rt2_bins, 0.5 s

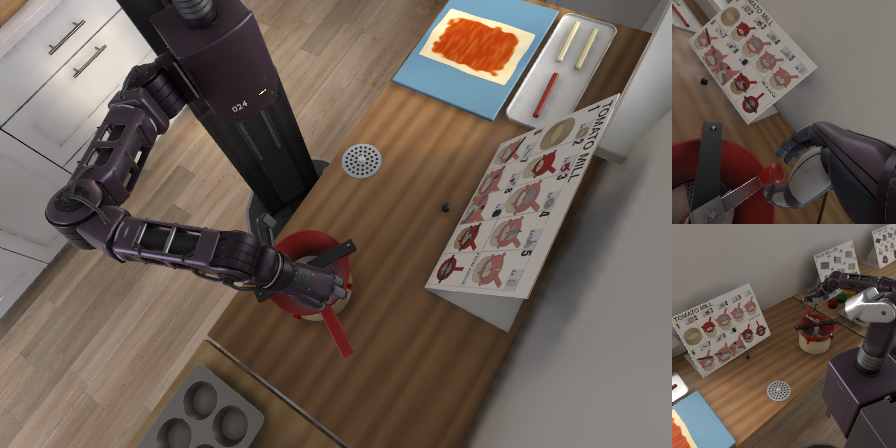R 582 -106 189, 1 3 -100, 76 65 3, 34, tips 13 16 105, 20 63 106, 5 63 105, -8 34 55, -18 33 50. Base. Camera 782 -94 883, -39 10 -92, 56 82 -14

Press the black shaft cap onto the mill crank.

0 120 207 126 153 146 98 134 128 127 128 128 129 128 128 129 128 128 128 128 128 128 128 128 128 128
